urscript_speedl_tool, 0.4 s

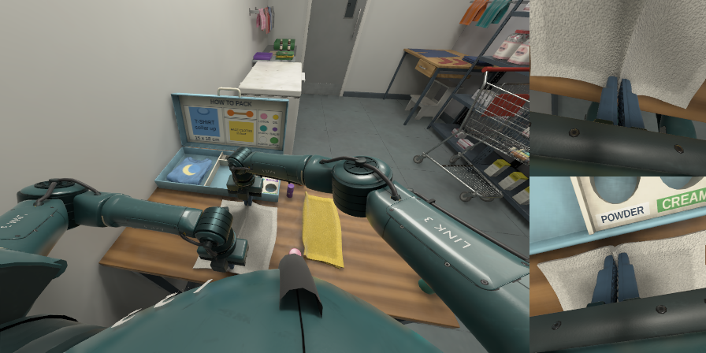R -61 523 392, 2 100 7, 99 -1 -15, 4. L -99 523 178, 0 100 0, 99 0 -15, 4. Base. Head 8 45. Camera 555, 0 71 71, 100 0 0

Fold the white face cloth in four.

speedl(in_tool([0.008, 0.010, -0.099, 0.00, 0.00, 0.00]), a=5) # right
rq_move(255) # right
speedl(in_tool([0.001, 0.014, -0.098, 0.02, -0.02, 0.00]), a=5) # left
rq_move(255) # left
set_base([0.000, 0.000, 0.000])
set_head([0.00, 0.00])
